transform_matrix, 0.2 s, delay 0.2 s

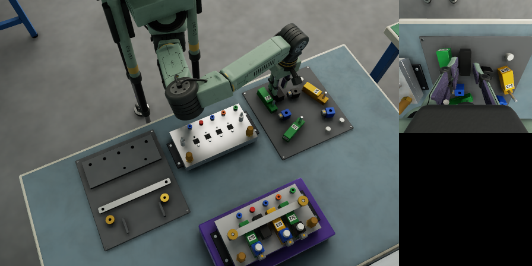R 527 285 55, 0 0 -100, 0 100 0, 31. Base. Camera 1079 -246 1149, -41 17 -90, 41 91 -2
matrix: -1.000 0.001 -0.002 0.527 0.001 1.000 0.002 0.285 0.002 0.002 -1.000 0.055; gripper: 0.031
base: 0.000 0.000 0.000

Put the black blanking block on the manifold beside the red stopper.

matrix: -1.000 0.002 -0.002 0.527 0.002 1.000 0.002 0.284 0.002 0.002 -1.000 0.036
